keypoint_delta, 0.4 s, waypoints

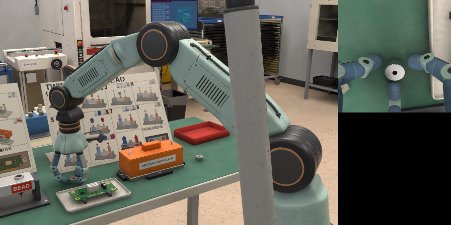R -284 516 1038, 0 100 0, -16 0 -99, 40, tips 0 -29 146, 24 14 146, -24 14 146. Base. Camera 1394, 0 29 96, 100 0 0

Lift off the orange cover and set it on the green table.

R502474501501500505499500495t500499501i502501500m498501501 B500500500
